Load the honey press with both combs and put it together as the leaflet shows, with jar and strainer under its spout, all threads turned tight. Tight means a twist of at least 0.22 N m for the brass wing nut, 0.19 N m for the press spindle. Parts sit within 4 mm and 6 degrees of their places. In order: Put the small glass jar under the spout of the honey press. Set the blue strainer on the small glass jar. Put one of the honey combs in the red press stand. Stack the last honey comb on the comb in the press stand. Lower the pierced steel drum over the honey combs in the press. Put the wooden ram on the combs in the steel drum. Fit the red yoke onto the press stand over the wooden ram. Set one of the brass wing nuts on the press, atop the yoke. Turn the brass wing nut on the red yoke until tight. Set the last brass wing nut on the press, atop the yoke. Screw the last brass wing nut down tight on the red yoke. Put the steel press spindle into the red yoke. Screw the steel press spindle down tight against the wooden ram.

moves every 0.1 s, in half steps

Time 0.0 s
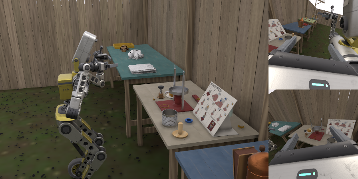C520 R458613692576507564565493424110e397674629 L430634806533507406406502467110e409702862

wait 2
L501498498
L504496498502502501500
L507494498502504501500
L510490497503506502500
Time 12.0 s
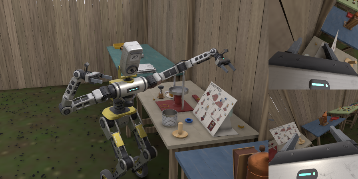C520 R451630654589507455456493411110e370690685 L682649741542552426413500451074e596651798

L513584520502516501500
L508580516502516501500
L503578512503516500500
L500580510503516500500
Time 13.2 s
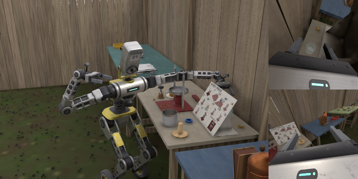C520 R451630654589507455456493411110e370690685 L683700744524555420404500471074e598670801

L501560488500494500500
L501558488500492500500
L503552490500492500500
L501544488500494500500
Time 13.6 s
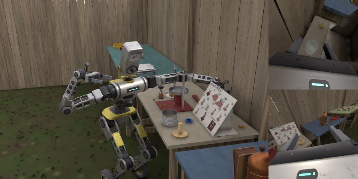C520 R451630654589507455456493411110e370690685 L683713741529555422406500466074e598674802

L499526494500496500500
hold
hold
hold
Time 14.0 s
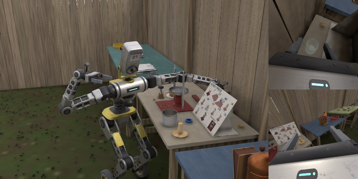C520 R451630653589507455456493411110e370690685 L683715741530555422407500464074e598675803

L503520490503500500500
L507540478
L508548473503502500500e512508461
L507546478e515508458
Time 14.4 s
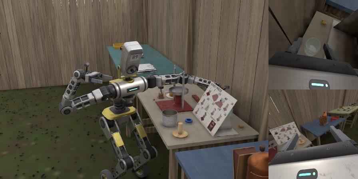C520 R451630653589507455456493411110e370690685 L684723736529556423406500465074e600676797

L505536481503500500500e510510467
L504528485e506514476
L503516492502500501500
hold
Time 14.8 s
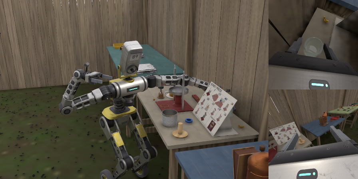C520 R451630653589507455456493411110e370690685 L685728734529558423406500465074e601678791

hold
L500498500500500500492
hold
L500500500
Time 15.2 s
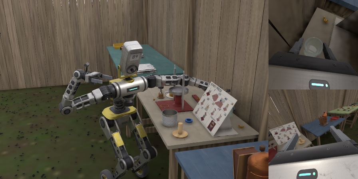C520 R451630653589507455456493411110e370690685 L685728734528558423406500465066e601678791

L500500500500500500492
hold
L500500500500500500492
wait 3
L500500500500500500492
hold
hold
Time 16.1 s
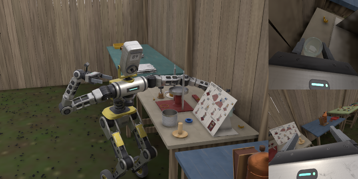C520 R451630653589507455456493411110e370690685 L685728734529558423406500465057e601678791

L500480503
L498458506
L496444515500502500500
L494442524502504501500
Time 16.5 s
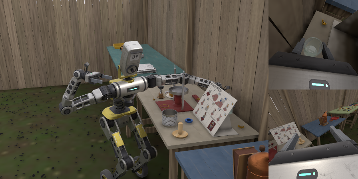C520 R451630653589507455456493411110e370690685 L685720735528558423406501466057e600675795

L493440532502504501500
L491436538502504501500
L489436540502506501500
L491436538503506502500
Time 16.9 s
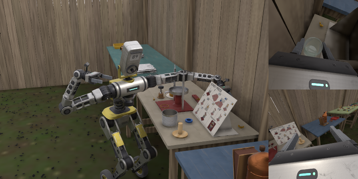C520 R451630654589507455456493411110e370690685 L683707743525559423405500469057e599671801

L492436539504506501500
L491436538503506500500
L492436537502504501500
L491434531502504501500
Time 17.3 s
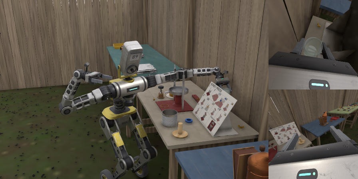C520 R451630654589507455456493411110e370690685 L681692752522561424404500473057e598667802

L491430521502502501500
L493426509502498501500
L494422495502494501500
L492418481500490500500e492462497
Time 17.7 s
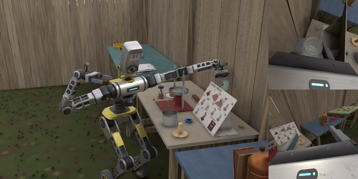C520 R451630654589507455456493411110e370690685 L680676755522563425404500471057e598661799

L493414467500486500500e487462497
L494410455500482500500
L490412444498482499500
L484416442497480498500
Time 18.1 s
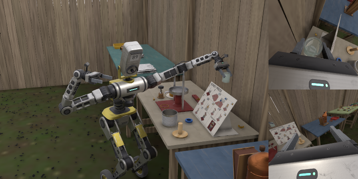C520 R451630653589507455456493411110e370690685 L678657745531563429408500460057e596652798

L478418440495478496500
L475420435492480497500
L469422433491480495500
L463426431492480494500
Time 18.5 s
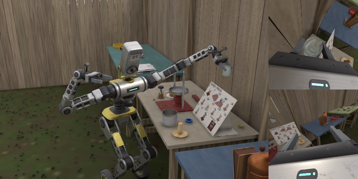C520 R451630653589507455456493411110e370690685 L672639731545558432416500445057e594646797

L450434431494488495500
L436442433496498499500
L421454439497510500500
L409468445502522501500
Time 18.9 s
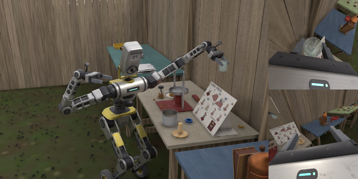C520 R451630653589507455456493411110e370690685 L658626716548555431418500443057e592640795

L399484455506534502500
L395494462508542503500
L410500473506538505500
L435502483505530504500
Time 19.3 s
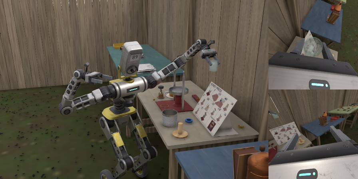C520 R451630653589507455456493411110e370690685 L637624708527559424406501467057e591639794

L466502492503518502500
hold
hold
L500500500
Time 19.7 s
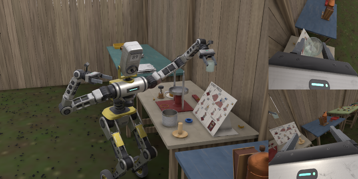C520 R451630654589507455456493411110e370690685 L633624706520560423403500475057e592639794

R500498500
R500490500e500490500 L500490500e499488502
R500474500e500474500 L502474501e499472502
R500460500e501460498 L499458502e498458499
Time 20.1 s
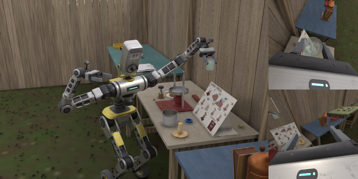C520 R451626653589507455456493411110e370687684 L633620706520560423403500475057e591636794

R500452500e502452494 L500450500e498454496
R500450500e502452494 L500450500e498452496
R500456500e501456498 L500456500e498456499
R500462500e500462503 L500462500e500462503
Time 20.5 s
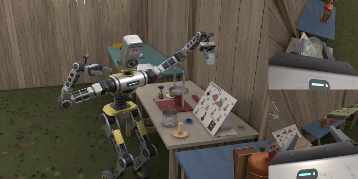C520 R451615653589507455456493411110e370677683 L633610706520560423403500475057e591626793

R500474500e499474512 L500474500e502470507
hold
hold
hold
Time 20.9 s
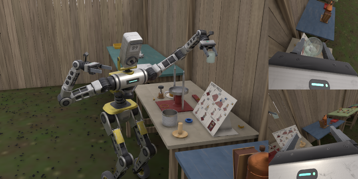C520 R451613653589507455456493411110e370674685 L633608706520560423403500475057e591622794

hold
hold
B498500500
B491500500
B480500500
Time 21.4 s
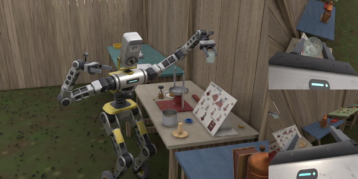C520 R450613654589507455456493411110e369674686 L632608707520561423403500475057e590622795

B467500500
B456500500
B447500500
B442500500
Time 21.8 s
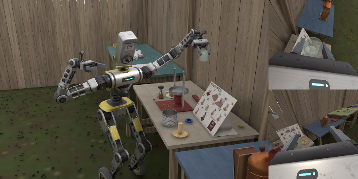C520 R440613669589507455456493411110e358674701 L622608722520561423403500475057e580622810

B439500500
B438500500
B441500500
B446500500
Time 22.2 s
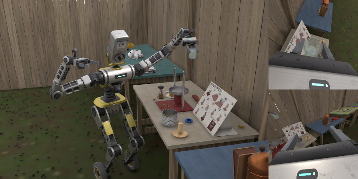C520 R424613692589507455456492411110e343674723 L606608745520560423403500475057e565622833

L501500498 B454500500
B464500500
B475500500
B488500500
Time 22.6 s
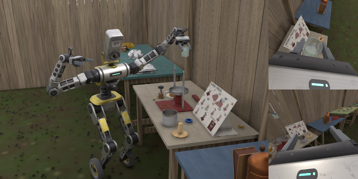C520 R414613706589507455456492411110e333674737 L596607759520560423403500475057e555622847

B497500503
B501500511
B501500521
B500500532
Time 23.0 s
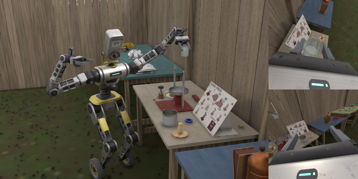C520 R417613705591507458459493409110e335674734 L598608764523560424404500471057e553622851

L500498503 B500500541
B499500550
L500500503 B499500558
R502500501 B500500564
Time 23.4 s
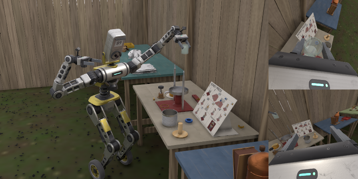C520 R433613704596507472473493404110e348674720 L602608789534560428410500457057e545622868

B500500569
B500500574
L499498502500498500500 B500500577
B500500578
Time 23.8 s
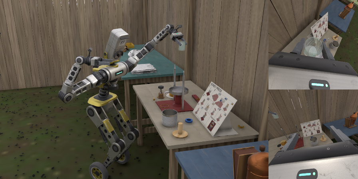C520 R457613705600507495495493400110e370673701 L602608827550560438422500438057e529622890

L500500500 B500500577
B500500575
B500500573
B500500569
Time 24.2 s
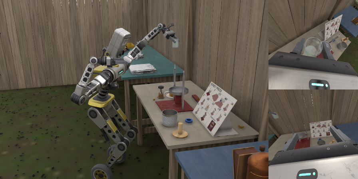C520 R480613712598507518519493402110e397673688 L593608864563560451439500421057e508623909

B500500562
B500500555
B500500548
R498500499 L501500498 B500500539
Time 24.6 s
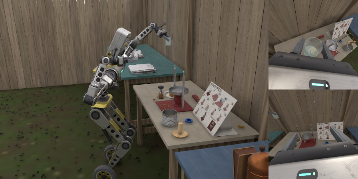C520 R496613721593507535535493407110e418673683 L581608890571560463453500412057e489623920

B500500529
B500500518
R498500499 L500498497 B500500508
L501498496
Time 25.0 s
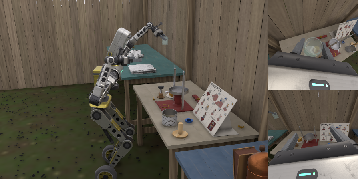C520 R502613725591507541541493409110e426674682 L576608899573560467459500409057e482622922

R498500499
L500500500500502500500
hold
hold
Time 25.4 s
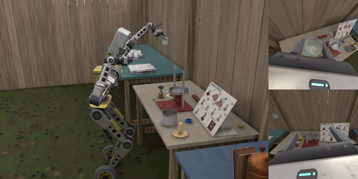C520 R501613724591507541541493409110e426674682 L576608898572560467458500409057e482622922

hold
hold
Le512512501
Le520520503
Le519518502
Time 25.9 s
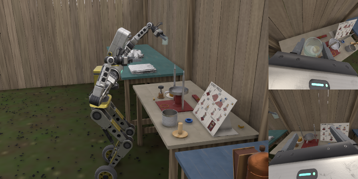C520 R501613724591507541541493409110e426674682 L576608898572560467458500409057e484625922

Le520520500
Le521520499
Le521518499
Le522518497
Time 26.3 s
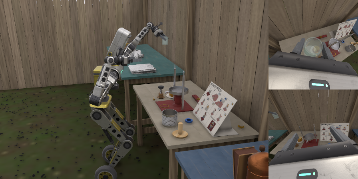C520 R501613724591507541541493409110e426674682 L576608898572560467458500409057e489629922

Le521518496
Le522516494
L500498500e523516493
Le523516493
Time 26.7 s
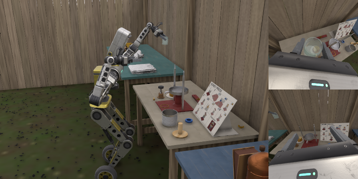C520 R501613724591507541541493409110e426674682 L576608898572560466458500409057e494633921

Le522516492
Le523516490
Le525516487
Le527516485
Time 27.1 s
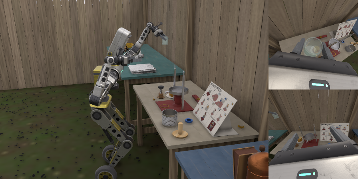C520 R501613724591507541541493409110e426674682 L576608898572560466458500409057e499636919

Le524514486
Le521512486
L499500502
hold
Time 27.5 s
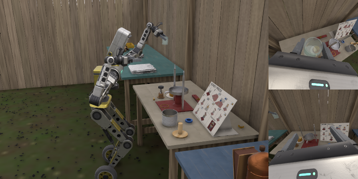C520 R501613724591507541541493409110e426674682 L576608898572560466458500409057e503639917

hold
hold
L496520482500502500500
L492544461500506500500
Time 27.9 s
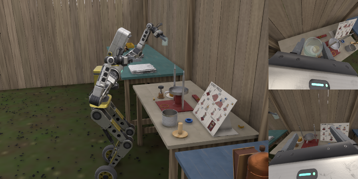C520 R501613724591507541541493409110e426674682 L575611896572560466457500410057e503640917

L489564449500510500500
L486576439500512500500
L486580433498512499500
L486580433498510499500
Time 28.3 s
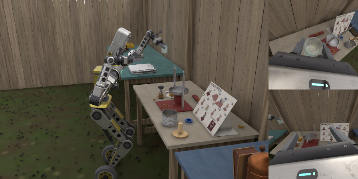C520 R501613724591507541541493409110e426674682 L573628882570560460450500413057e499653923

L485578435500510500500
L485580435500512500500
L485580435500510500500
L485578435500508500500
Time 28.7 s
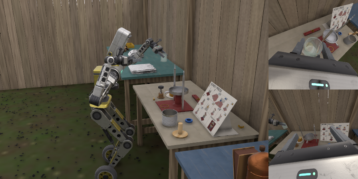C520 R501613724591507541541493409110e426674682 L569645868567559455444500417057e493661927

L486578433500508500500
L485580435500510500500
L485578435498508499500
L485578435498508499500
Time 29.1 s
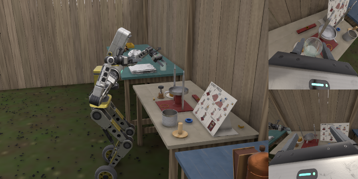C520 R501613724591507541541493409110e426674682 L566663853564559451439500421057e490666928

L483578434500508500500
L483578434500506500500
L483576434500506500500
L483576434500506500500
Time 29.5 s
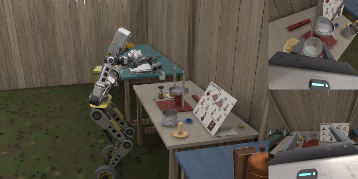C520 R501613724591507541541493409110e426674682 L562680838562558447435500424057e493673925

L483578434500504500500
L481578433500504500500
L483576434500506500500
L484576432500506500500
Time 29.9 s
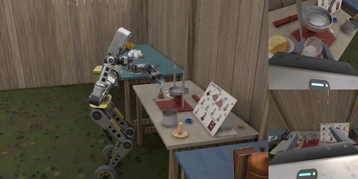C520 R501613724591507541541493409110e426674682 L559698823560558445432500427057e498684918

L489572429500506500500
L495568425498508499500
L502562418498508499500e525546438
L509554413500510500500
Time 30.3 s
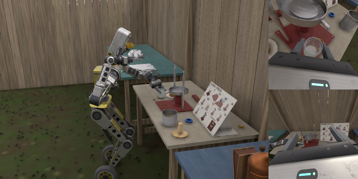C520 R501613724591507541541493409110e426674682 L558712805557558441428500431057e502696906

L516546411500510500500
L519542413498510499500
L516536434498508499500
L510526457500506500500
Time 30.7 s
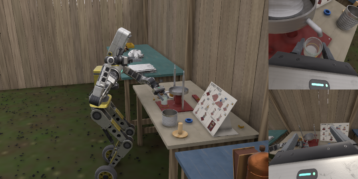C520 R501613724591507541541493409110e426674682 L561721789553557437423500436057e508703891

L506514479
hold
hold
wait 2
L501506498
